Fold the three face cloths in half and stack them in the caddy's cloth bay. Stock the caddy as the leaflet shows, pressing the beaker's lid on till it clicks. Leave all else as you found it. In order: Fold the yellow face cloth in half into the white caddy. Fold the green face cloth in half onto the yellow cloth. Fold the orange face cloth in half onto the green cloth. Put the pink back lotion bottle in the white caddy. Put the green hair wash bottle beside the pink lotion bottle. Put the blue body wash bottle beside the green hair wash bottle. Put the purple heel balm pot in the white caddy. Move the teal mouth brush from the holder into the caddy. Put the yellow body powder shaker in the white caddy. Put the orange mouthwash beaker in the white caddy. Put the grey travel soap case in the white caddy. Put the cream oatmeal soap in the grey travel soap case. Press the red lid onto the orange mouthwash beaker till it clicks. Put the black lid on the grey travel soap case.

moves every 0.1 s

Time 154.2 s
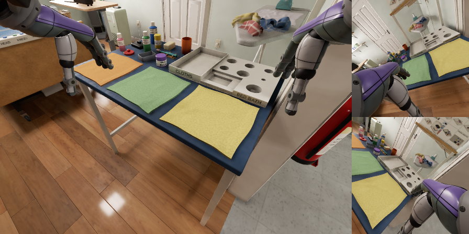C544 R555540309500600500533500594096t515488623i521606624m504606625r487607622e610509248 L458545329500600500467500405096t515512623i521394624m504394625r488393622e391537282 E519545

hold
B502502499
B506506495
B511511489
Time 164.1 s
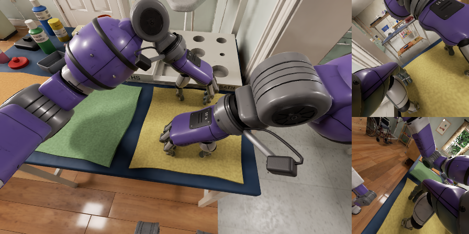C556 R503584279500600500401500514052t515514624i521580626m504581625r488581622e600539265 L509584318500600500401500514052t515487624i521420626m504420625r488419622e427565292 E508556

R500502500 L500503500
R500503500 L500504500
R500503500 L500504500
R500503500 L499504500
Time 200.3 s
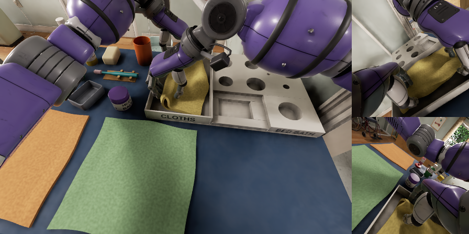C556 R495578322500600500401500513034t515522624i521571625m504571626r487571622e583537287 L500577361500600499401500513034t515478625i521429625m504429625r487429622e443547306 E508556

R495497501 L495497501
R495496500 L495496500
R495495500 L495495500
R495494500 L495494501
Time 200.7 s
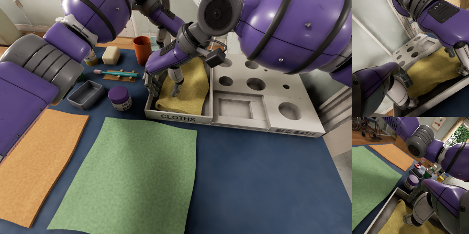C556 R493576322500600500401500513034t515522624i521571625m504571626r487571622e582536288 L498576361500600500401500513034t515478625i521429625m504429625r487429622e442546306 E508556

R495493501 L495493501
R495492501 L495493501
R494491501 L495491500
R494490501 L494490501
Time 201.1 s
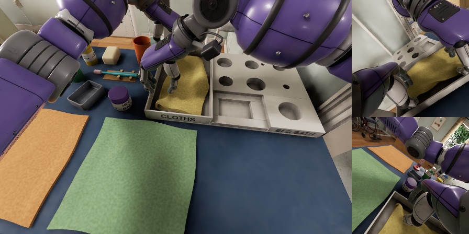C556 R491573322500600500401500513034t515522624i521571625m504571626r487571622e580534289 L495573361500600499401500513034t515478625i521429625m504429625r487429622e441544306 E508556

R495489501 L495489501
R496486500 L496486501
R497483500 L497483500
R497482500 L497482500
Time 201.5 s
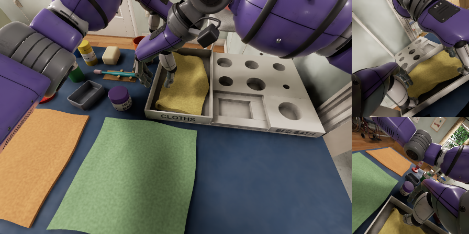C556 R489567323500600500401500513034t515522624i521571625m504571626r487571622e578531290 L494567362500600500401500513034t515478625i521429625m504429625r487429622e440541306 E508556

R497481501 L497481500
R498480501 L498480500
R498481501e499487501 L499481500
R499489499 L499489500
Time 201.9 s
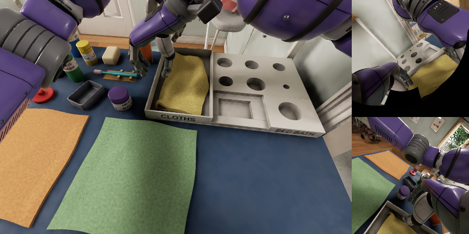C556 R488559323500600500401500513034t515522624i521571625m504571626r487571622e577527291 L493559362500600499401500513034t515478625i521429625m504429625r487429622e441537307 E508556

hold
R500499500
hold
R501501500 L501501500
R506506499 L507506500
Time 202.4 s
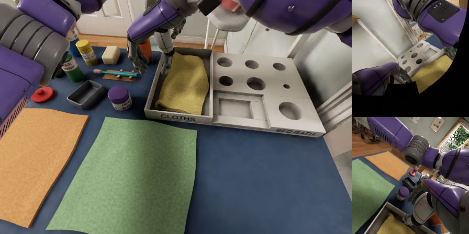C556 R488558323500600500401500513034t515522624i521571625m504571626r487571622e576526291 L493557362500600499401500513034t515478625i521429625m504429625r487429622e441536307 E508556

R512512497 L513512501
R516515496 L517516501
R517515496 L517516501
R516515497 L517515501501499500500
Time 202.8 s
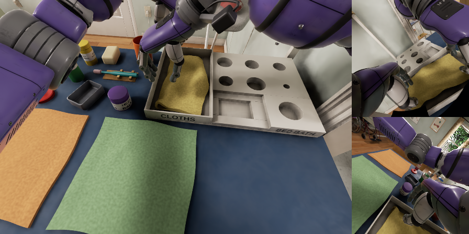C556 R494563321500600500401500513034t515522624i521571625m504571626r487571622e582529288 L499563362500600499401500513034t515478625i521429625m504429625r487429622e445539307 E508556

R515515496 L516515501
R515515497 L515515501
R513514497 L514514501
R509513498 L511513501
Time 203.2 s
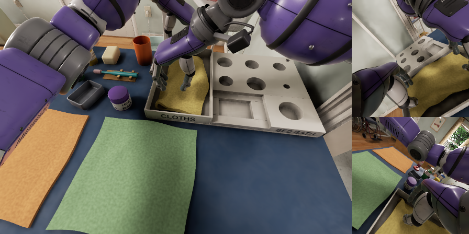C556 R500569320500600500401500513034t515522624i521571625m504571626r487571622e587533285 L505569363500600500401500512034t515478625i521429625m504429625r487429622e449541307 E508556

R506512498501499500500 L506512501
R504512498 L503512501
R502511498500500500500 L502511501
R501511499 L502511501
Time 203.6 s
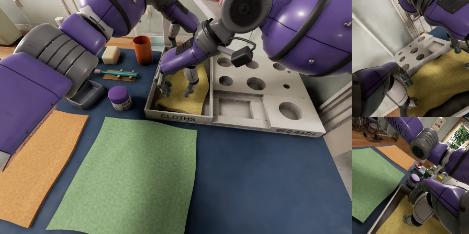C556 R501574319500600501401500513034t515522624i521571625m504571626r487571622e589536283 L507574363500600500401500512034t515478625i521429625m504429625r487429622e450543307 E508556

R501511499e502502498 L502510501
R502511499 L502510500
R502509499 L501510500
R501507499
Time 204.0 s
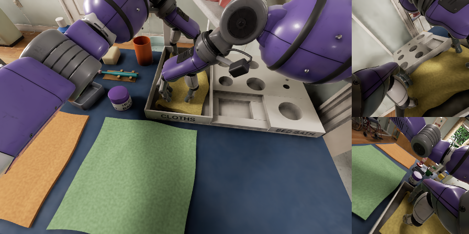C556 R502579319500600500401500513034t515522624i521571625m504571626r487571622e590538283 L508579363500600500401500512034t515478625i521429625m504429625r487429622e451545307 E508556

L500502501
hold
L500500500
hold
L500501500
R500501500 L500502500
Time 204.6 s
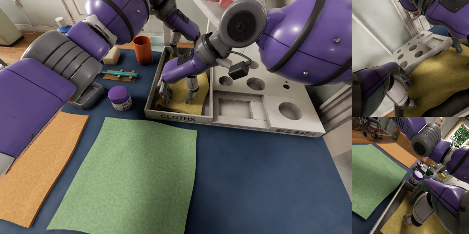C556 R502579319500600500401500513034t515522624i521571625m504571626r487571622e590538283 L508579363500600500401500512034t515478625i521429625m504429625r487429622e451545306 E508556

R500502500 L500502500
L500502500
R500502500 L500502500
L500502500
